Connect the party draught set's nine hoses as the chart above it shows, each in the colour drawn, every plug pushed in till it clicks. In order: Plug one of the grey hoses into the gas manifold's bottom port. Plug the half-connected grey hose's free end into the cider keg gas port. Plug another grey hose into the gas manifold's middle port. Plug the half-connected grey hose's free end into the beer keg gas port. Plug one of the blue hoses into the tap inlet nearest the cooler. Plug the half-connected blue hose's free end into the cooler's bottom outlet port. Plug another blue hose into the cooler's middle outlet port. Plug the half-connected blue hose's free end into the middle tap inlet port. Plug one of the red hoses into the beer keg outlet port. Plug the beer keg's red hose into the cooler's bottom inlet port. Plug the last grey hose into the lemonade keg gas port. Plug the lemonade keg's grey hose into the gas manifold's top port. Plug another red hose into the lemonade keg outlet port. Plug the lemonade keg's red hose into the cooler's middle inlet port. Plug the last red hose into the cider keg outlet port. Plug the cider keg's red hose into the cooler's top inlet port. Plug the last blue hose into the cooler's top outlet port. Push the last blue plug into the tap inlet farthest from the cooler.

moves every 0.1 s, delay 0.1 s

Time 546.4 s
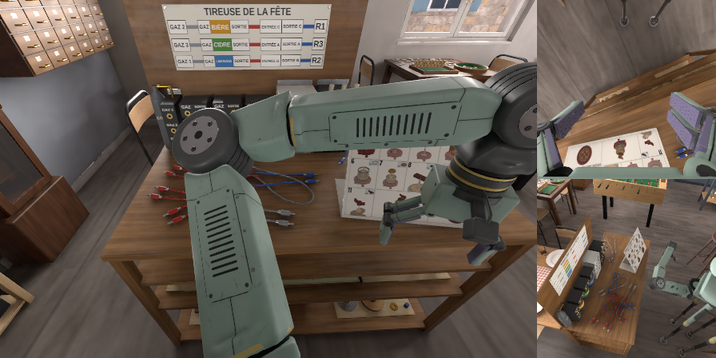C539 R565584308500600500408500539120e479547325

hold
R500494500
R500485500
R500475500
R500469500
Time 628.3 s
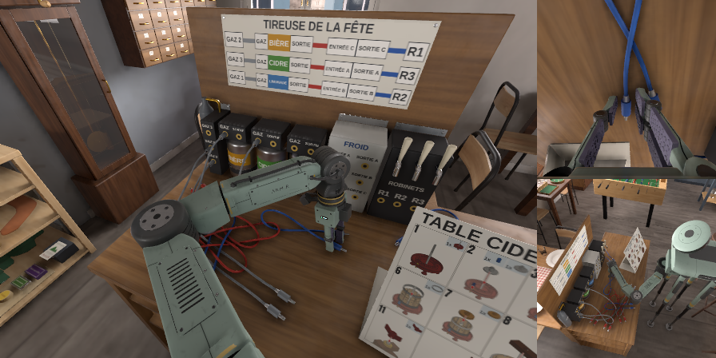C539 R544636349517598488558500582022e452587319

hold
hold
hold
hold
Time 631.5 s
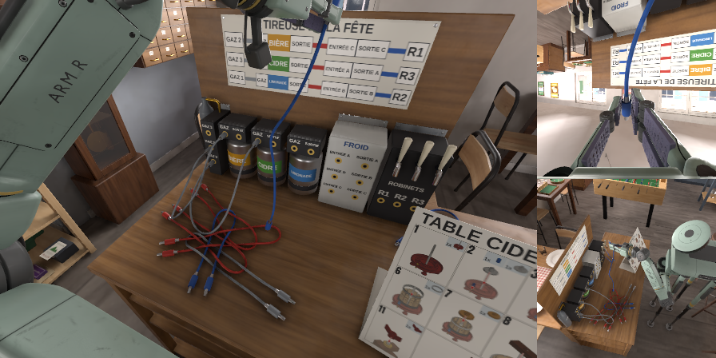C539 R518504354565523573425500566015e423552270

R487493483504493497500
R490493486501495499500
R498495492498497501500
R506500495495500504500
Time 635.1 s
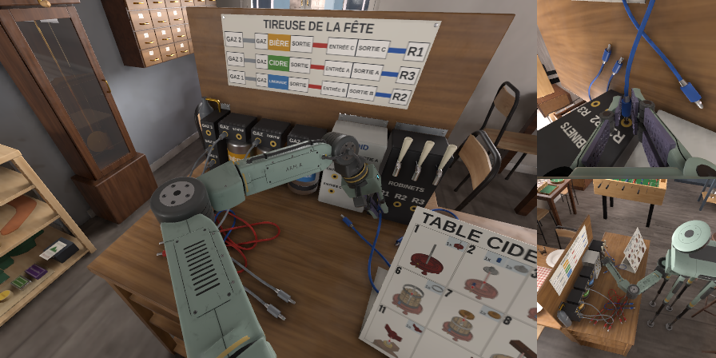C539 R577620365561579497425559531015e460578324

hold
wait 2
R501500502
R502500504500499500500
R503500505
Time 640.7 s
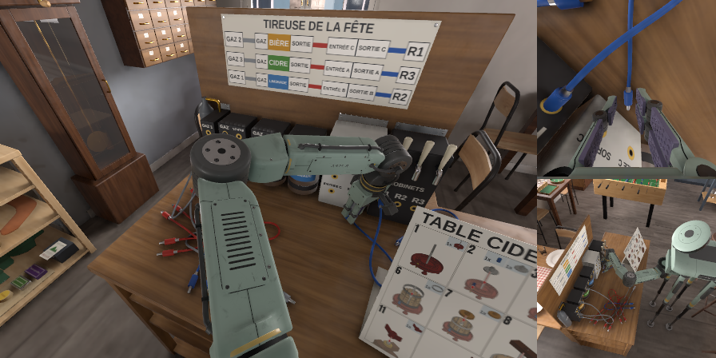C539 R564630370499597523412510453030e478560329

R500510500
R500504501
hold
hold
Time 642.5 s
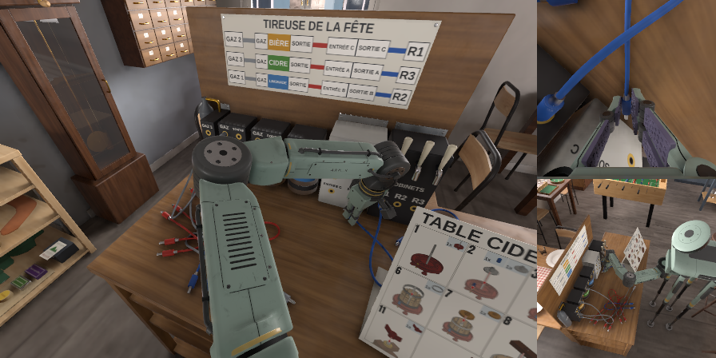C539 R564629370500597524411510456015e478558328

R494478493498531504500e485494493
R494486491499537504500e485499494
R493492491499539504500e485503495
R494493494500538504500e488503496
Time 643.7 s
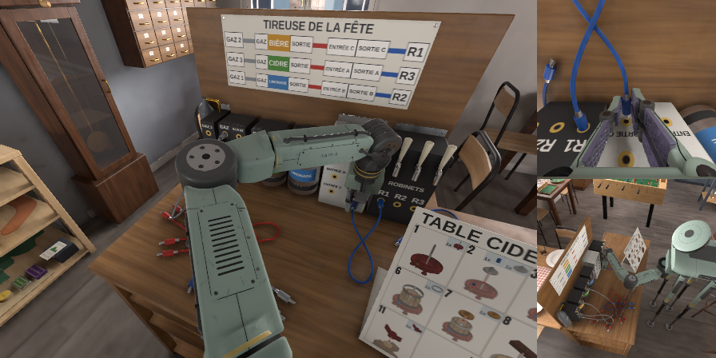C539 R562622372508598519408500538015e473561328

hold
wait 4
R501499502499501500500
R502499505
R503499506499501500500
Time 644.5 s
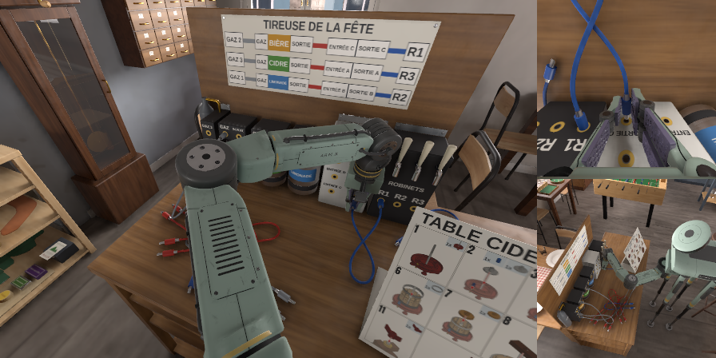C539 R563622373508598518408500539015e474561328

R503500506
R503500506
R502500506
R502500505
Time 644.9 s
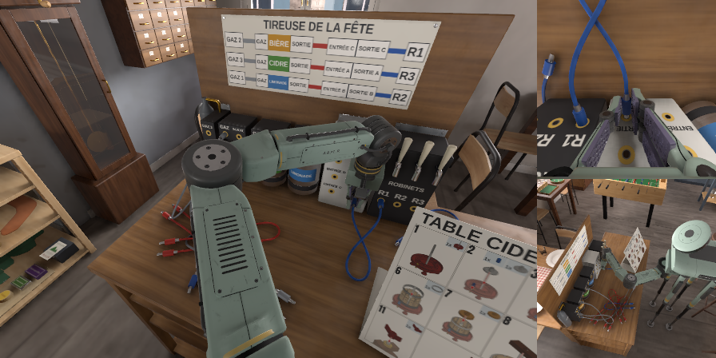C539 R564622374507598517408500539015e476562329

hold
hold
hold
R502500505
R504500509e505498501
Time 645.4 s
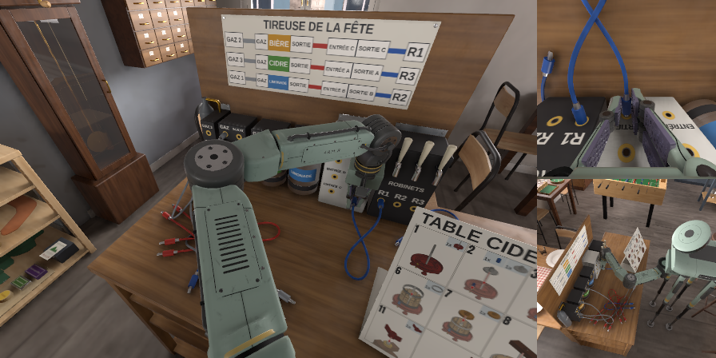C539 R564622375508598517408500540015e477562329

R505500512
R506501514
hold
hold
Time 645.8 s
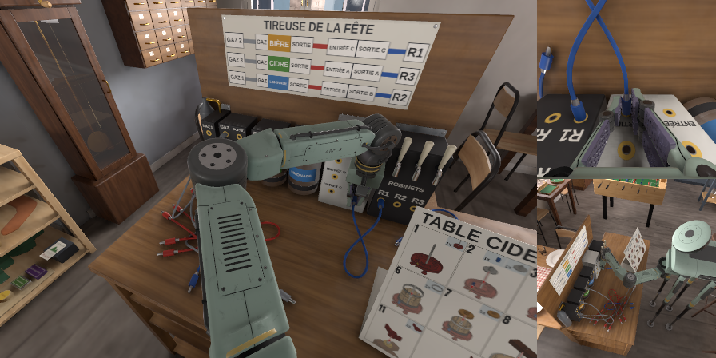C539 R565622378508598519408500539015e477562330

R502499504
R500499500
R500499499
hold
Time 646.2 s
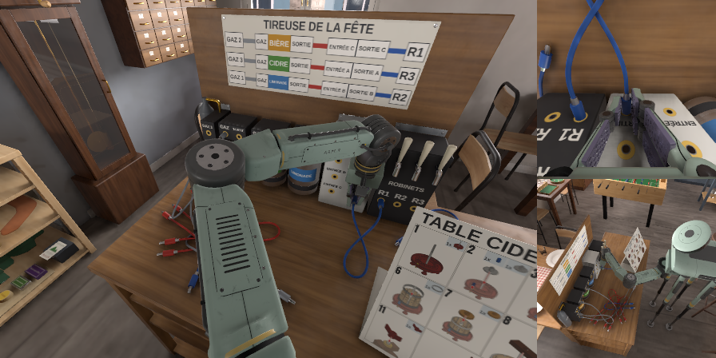C539 R565622377509598519408500539015e476562329

hold
R500500500499501501515
hold
hold
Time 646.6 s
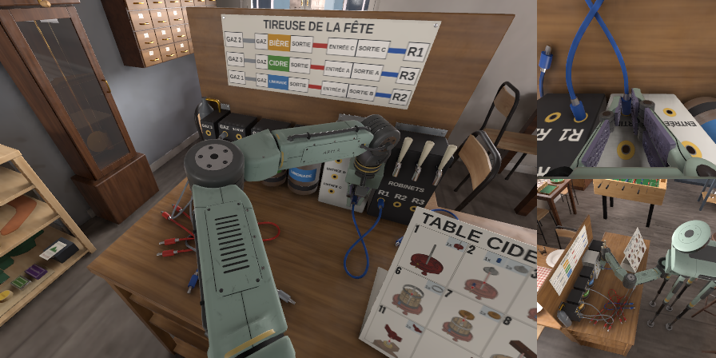C539 R564622377509598519408500539018e476562329

R500500500499500501500
hold
hold
hold
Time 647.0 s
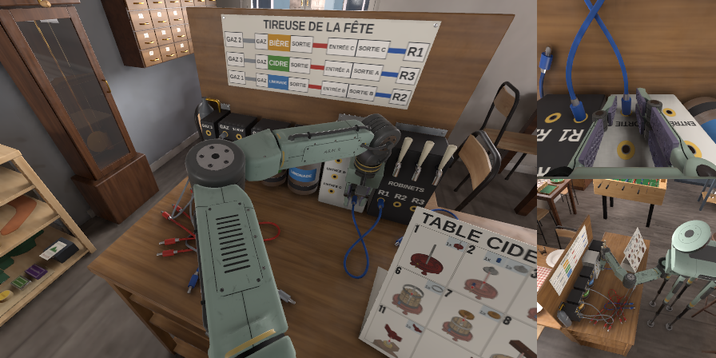C539 R564622377508598518408500539030e477562329

hold
R496493489500502500500
R492486477499506500500e485490492
R489484466499520500500e475492488
R490488462499534499500e472502488
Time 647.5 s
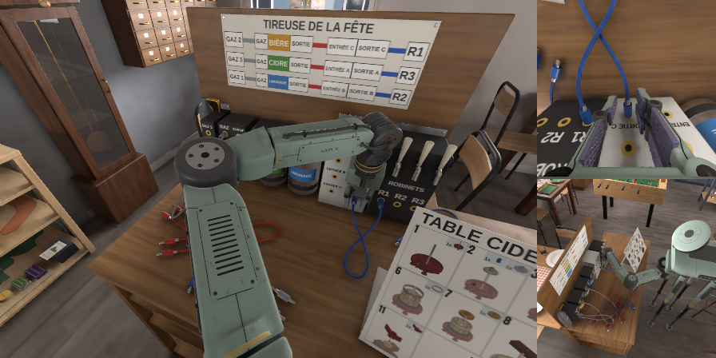C539 R562617369510598517414500550030e471559326

R492494463499543499500e473511490
R495497467498547499500e480516494
R498498471498548499500e488518498
R499499473497549499500e494519501
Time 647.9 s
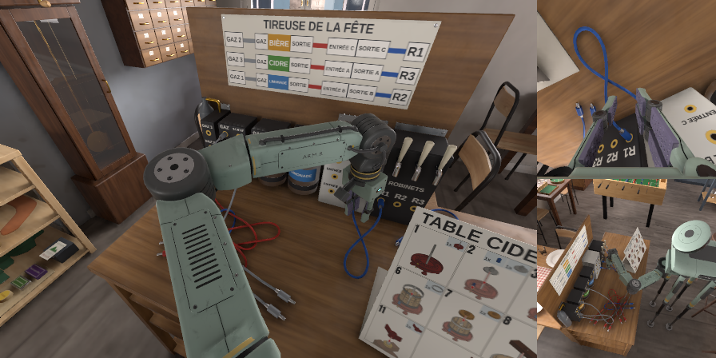C539 R559615355519598506460502592030e462564323

R501499474497549499500e502516504
R503498476498549500500
R506498478498548500500
R508497479498549500500e522510512
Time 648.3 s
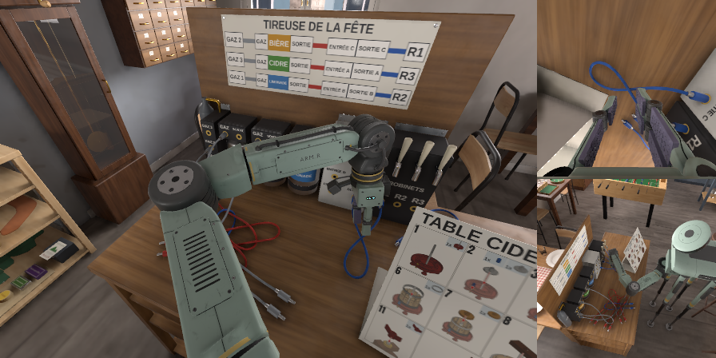C539 R560615345518598490528505596030e464571326

R510497481498549501500e525504512
R513496482499550501500e530502513
R515495483499549501500e534493512
R517495485499549502500e536479509
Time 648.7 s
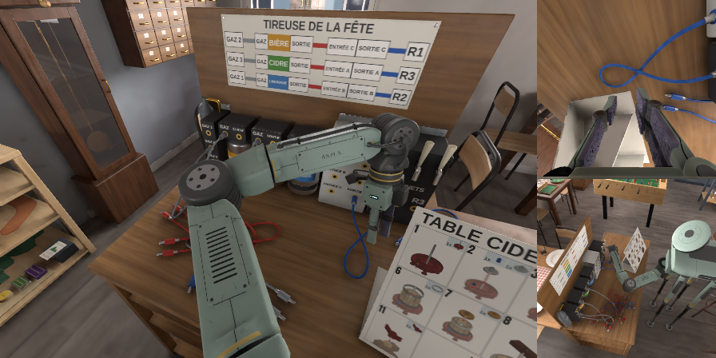C539 R565613337505598479583508555030e476572330

R519494486499549502500e539470506
R522495488499549502500e541467503
R525495490500550501500e544476503
R528497493500550501500e545480501
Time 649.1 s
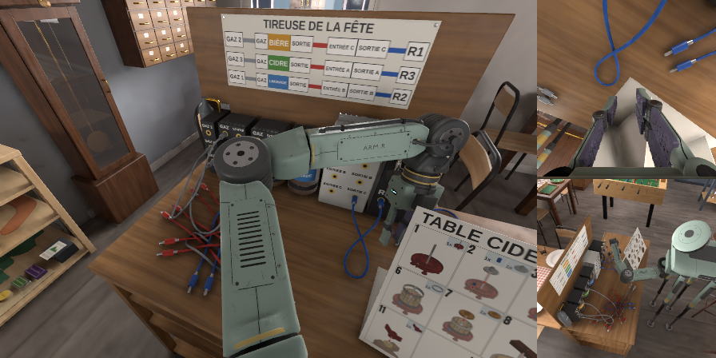C539 R574611332487597481599511487030e493560332

R532500499500548501500e548487500
R537504505501547501500e550494499
R542511515501542501500e551506499
R545519524501536500500e551513498
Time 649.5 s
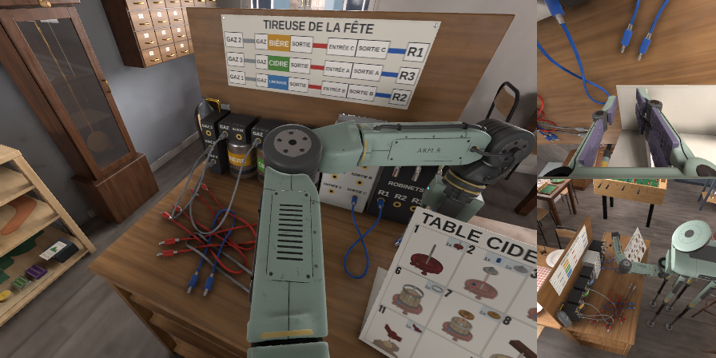C539 R589612334476597494570513430030e514558332

R542525528501526500500e545517497
R533526526502517500500e534515496
R520524518502509499500
R509520509
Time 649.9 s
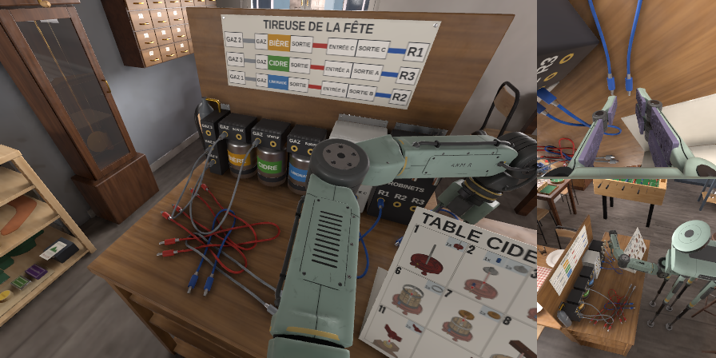C539 R603622344474597501548514413030e529564331

R502512503
R500505501500500499500
hold
R500500500500500500500
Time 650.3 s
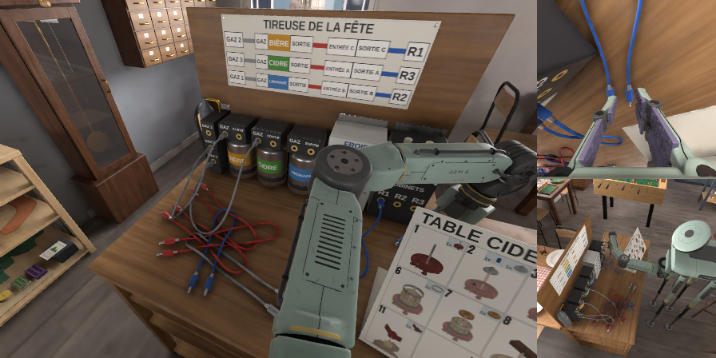C539 R604625345475597502547513413030e529566331

R500500500
hold
hold
hold
R498508500500497500500
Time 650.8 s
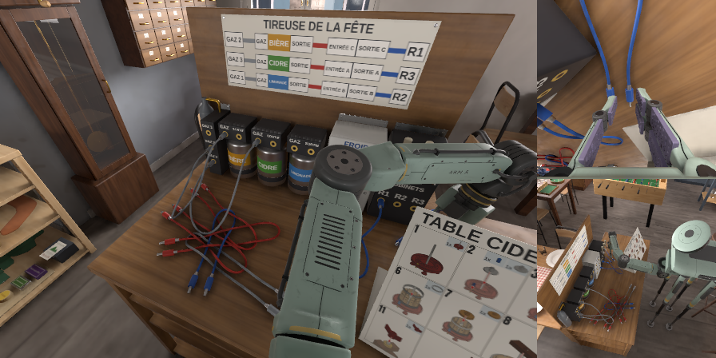C539 R604625344475597502547514413030e529566331

R497516500500494500500
R497522500500494500500
R498521500500496500500
R499516500e500506501
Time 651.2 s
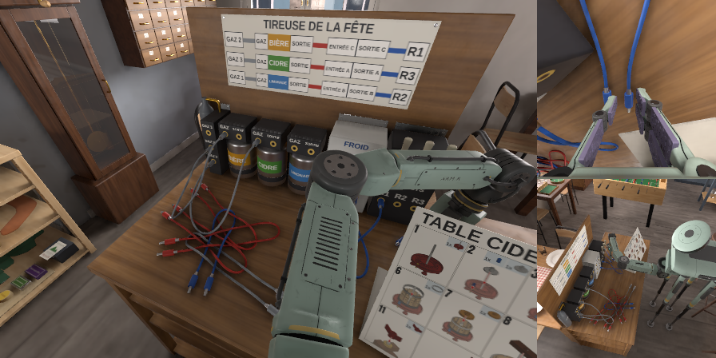C539 R603633344475597500554514417030e528570332

R500510500e500501500
hold
R500502500
hold
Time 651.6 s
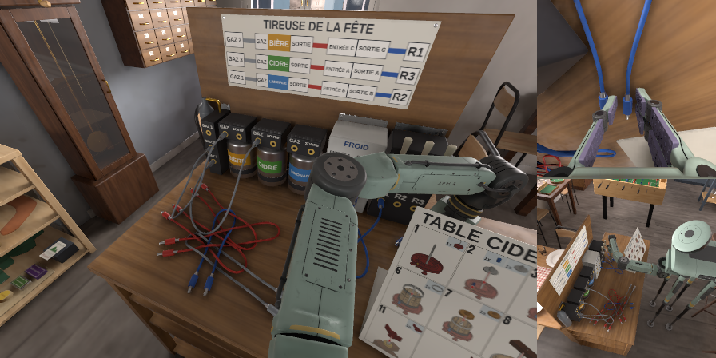C539 R603635345475597500554514417030e529570332

hold
R500502500500500500470
hold
hold
hold
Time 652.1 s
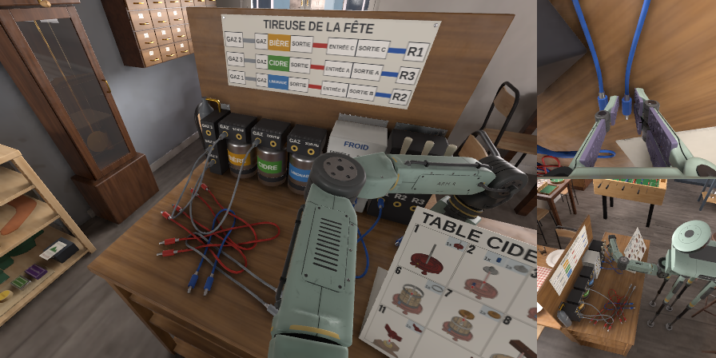C539 R603635344476597500554513417017e528570332

hold
hold
hold
hold
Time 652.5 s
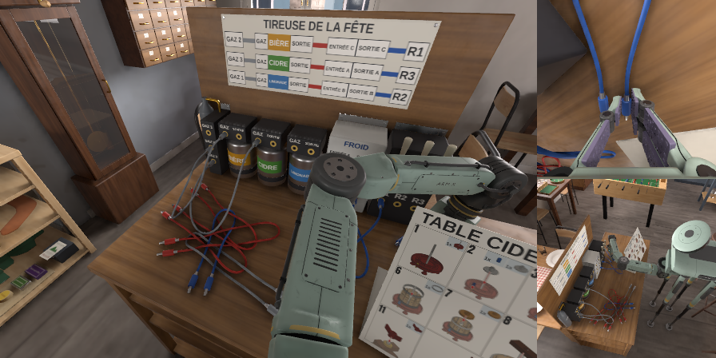C539 R603635344475597500554513417014e528570332

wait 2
R500497499
R501492497500498500500
R504483492498496500500
R506475488497493500500
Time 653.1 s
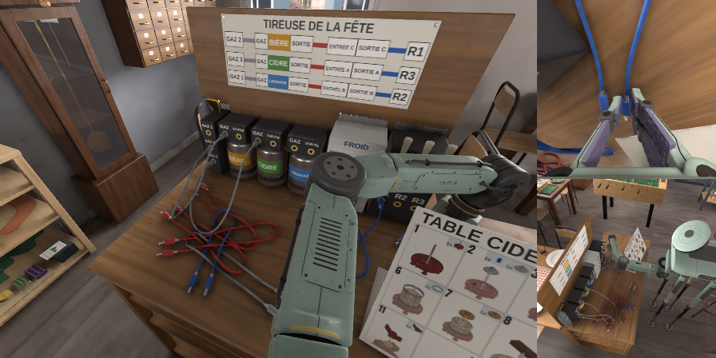C539 R603633344475597499555513418014e528570332

R509470485495490500500
R509470484495487500500e509488496
R510471485494486500500e508478493
R510470486494485500500e508479493
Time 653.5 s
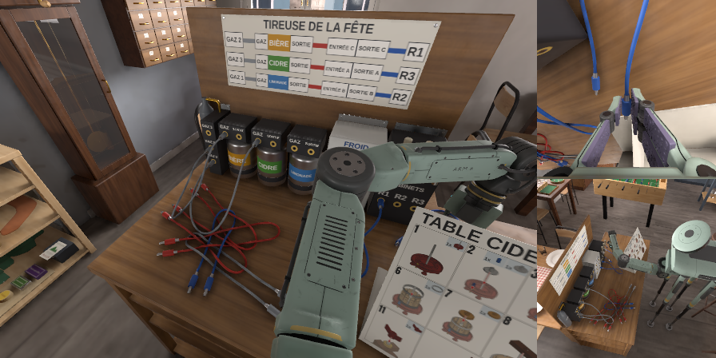C539 R606622337476597489567508426014e531567330

R510466486493483500500e508485494
R510460486493482500500e506486494
R510452485492479500500e506485494
R511446484491475500500e504483493
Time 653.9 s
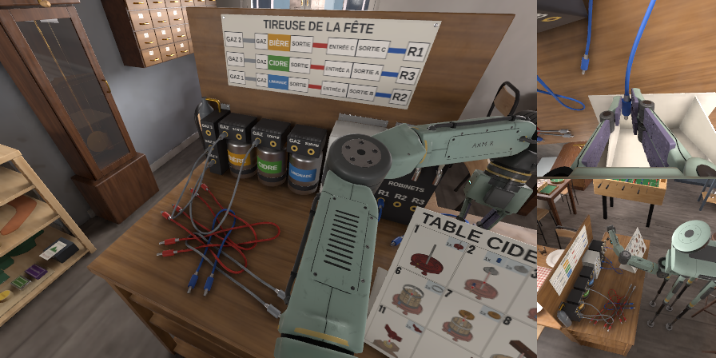C539 R611604331482595473585501448014e535557327

R511441485489470500500e501482494
R510439487487467500500e496483495
R507442491486467499500e491488499
R504445495486467499500e484490501
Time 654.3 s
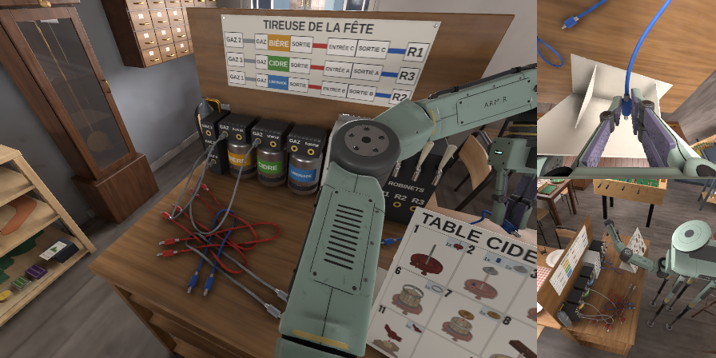C539 R615579325500588453599495490014e533550325

R501444499486465498500e475491504
R499442501485463497500e469498508
R495442504485463495500e462505511
R492445506486464493500e460509512
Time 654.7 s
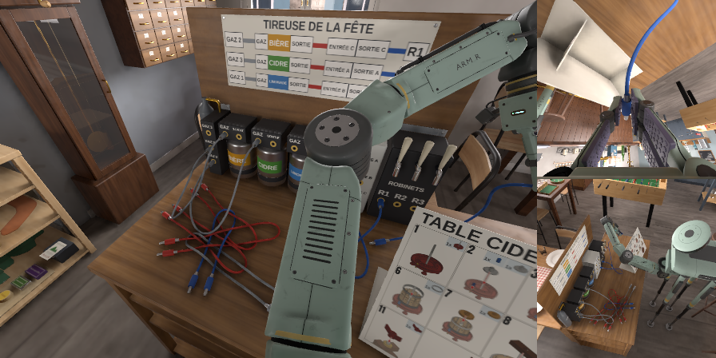C539 R615556325530577444591494541014e522549328

R489442509487462492500e454510509
R487440510487462490500e454506506
R488439512488465490500
R489443514490469490500e464492496
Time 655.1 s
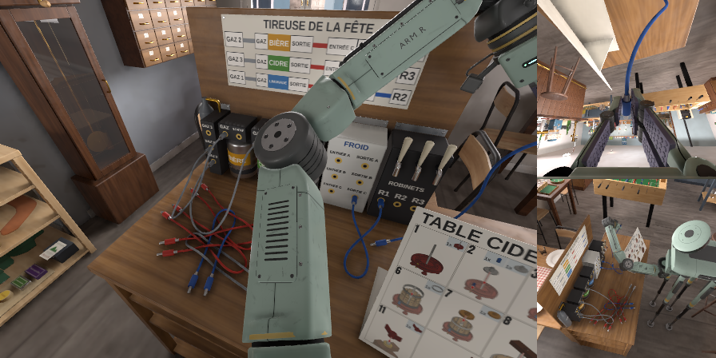C539 R611535329562564454562495578014e508551330

R484452517493472491500e467495496
R475462521494474491500e461498495
R465469525495475492500e452497490
R459474525496476492500e449496486
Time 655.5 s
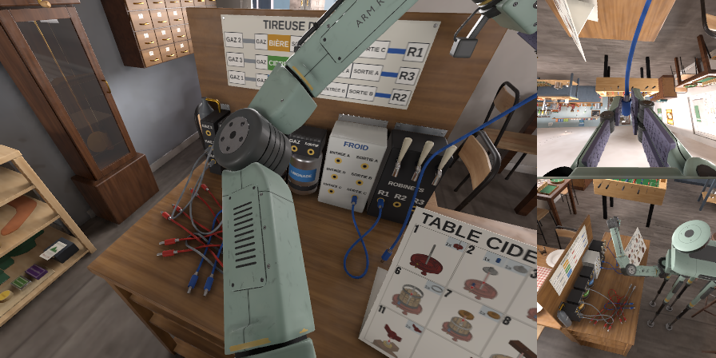C539 R600514338585549481522499598014e487548327

R457475524498476493500e449494482
R457474524499476493500e453490478
R459472522500479495500
R461473522501483497500
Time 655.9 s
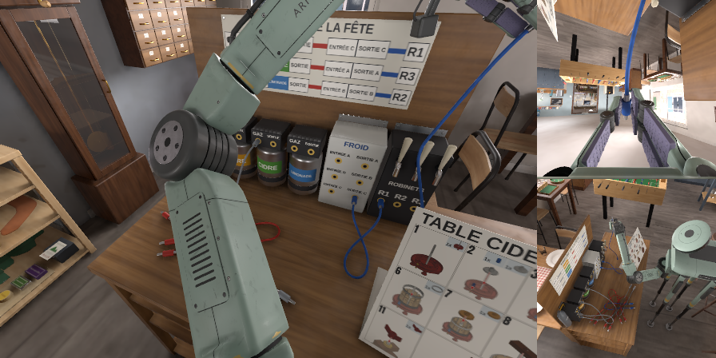C539 R585505346591541507493501600014e472545322

R458480523501486498500e476492483
R452491525500489499500e474501485
R442499529500489500500e471507485
R437504532500489500500e470511485
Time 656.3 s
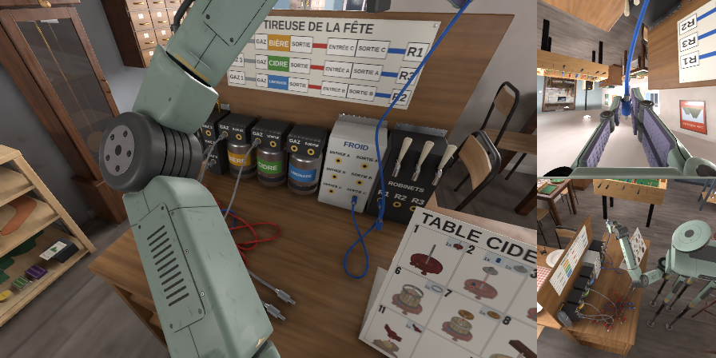C539 R563499358588539526472500596014e458544313

R436506531500489500500e471512484
R437507531500490501500e475511485
R440509529500490501500e478509485
R445511526499489502500
